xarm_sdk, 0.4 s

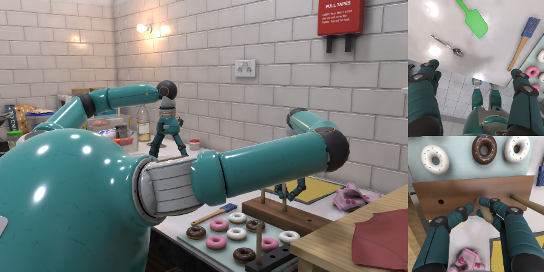R 582 -274 862, -5 11 -99, 28 96 9, 5, tips 0 -12 145, 12 13 146, -12 8 145. L 509 134 940, 0 0 -100, 0 -100 0, 126, tips 0 75 145, 12 -74 147, -12 -74 147. Base. Camera -410 -654 1246, 81 56 -19, 57 -82 -2
right.set_servo_cartesian([581.6, -273.9, 861.6, 175.0, -4.5, 164.1])
right.set_gripper_position(35)
right.move_thumb(0.0, -11.8, 144.7)
right.move_index(11.5, 13.1, 145.7)
right.move_middle(-11.5, 7.9, 144.8)
left.set_servo_cartesian([508.5, 133.6, 940.3, 180.0, 0.0, 0.0])
left.set_gripper_position(850)
left.move_thumb(0.0, 75.1, 145.4)
left.move_index(11.5, -74.0, 146.6)
left.move_middle(-11.5, -74.0, 146.6)
base.move(0.0, 0.0, 0.0)

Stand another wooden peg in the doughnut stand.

right.set_servo_cartesian([581.7, -273.4, 860.3, 175.0, -4.6, 164.1])
right.set_gripper_position(292)
right.move_thumb(0.0, -28.8, 145.6)
right.move_index(11.5, 30.2, 146.4)
right.move_middle(-11.5, 31.0, 146.2)
left.set_servo_cartesian([508.7, 133.6, 940.3, 180.0, 0.0, 0.0])
base.move(0.0, 0.1, 0.0)
